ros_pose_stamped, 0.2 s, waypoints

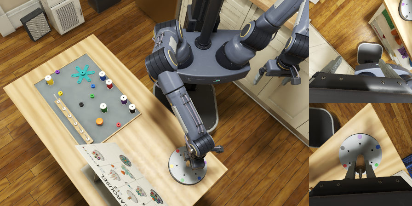R 592 -106 91, 0 0 -100, 99 17 0, 25. L 319 205 294, 0 0 -100, 0 -100 0, 110. Base. Camera 874 -314 1185, -45 5 -89, 1 100 5
right_pose: {position: {x: 0.5921, y: -0.1061, z: 0.0910}, orientation: {x: 0.645, y: 0.764, z: -0.001, w: 0.001}}
right_gripper: {position: 0.0250}
left_pose: {position: {x: 0.3187, y: 0.2053, z: 0.2944}, orientation: {x: 1.000, y: -0.001, z: 0.001, w: 0.000}}
left_gripper: {position: 0.1100}
base: {forward: 0.0000, left: 0.0000, turn_left: 0.000}

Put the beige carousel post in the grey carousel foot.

right_pose: {position: {x: 0.5918, y: -0.1060, z: 0.0816}, orientation: {x: 0.646, y: 0.763, z: -0.001, w: -0.001}}
right_gripper: {position: 0.0001}
left_pose: {position: {x: 0.3189, y: 0.2054, z: 0.2943}, orientation: {x: 1.000, y: 0.000, z: 0.000, w: 0.000}}
base: {forward: 0.0002, left: 0.0000, turn_left: 0.001}
